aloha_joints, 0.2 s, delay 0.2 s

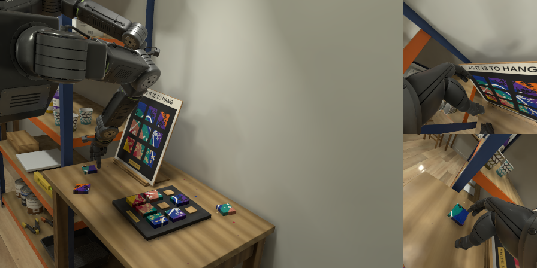R joints 85 -4 -143 78 22 -13 92, 468 92 58, -1 -1 -100, 51 86 -1, 66, tips 13 0 105, 20 79 106, 5 79 105, -8 34 55, -18 33 50. L joints 116 3 -120 80 85 -76 105, 594 0 373, 0 0 -100, -86 -50 0, 65, tips 12 0 105, 20 -78 105, 5 -78 105, -8 -34 55, -18 -33 50. Torso joints 875. Base. Camera -392 -788 607, 85 43 -31, 48 -87 11
[2.027, 0.049, -2.100, 1.388, 1.476, -1.325, 1.841, 0.81, 0.012, 0.000, 0.105, 0.020, -0.078, 0.105, 0.005, -0.078, 0.105, -0.008, -0.034, 0.055, -0.018, -0.033, 0.050, 1.481, -0.069, -2.488, 1.364, 0.384, -0.232, 1.611, 0.82, 0.013, 0.000, 0.105, 0.020, 0.079, 0.106, 0.005, 0.079, 0.105, -0.008, 0.034, 0.055, -0.018, 0.033, 0.050, 0.875, 0.000, 0.000, 0.000]

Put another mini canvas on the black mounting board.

[2.026, 0.048, -2.100, 1.388, 1.475, -1.324, 1.842, 0.81, 0.012, 0.000, 0.105, 0.020, -0.078, 0.105, 0.005, -0.078, 0.105, -0.008, -0.034, 0.054, -0.018, -0.033, 0.050, 1.388, -0.203, -2.498, 1.146, 0.595, -0.195, 1.453, 0.82, 0.013, 0.000, 0.105, 0.020, 0.079, 0.106, 0.005, 0.079, 0.105, -0.008, 0.034, 0.055, -0.018, 0.033, 0.050, 0.875, 0.000, 0.000, 0.000]
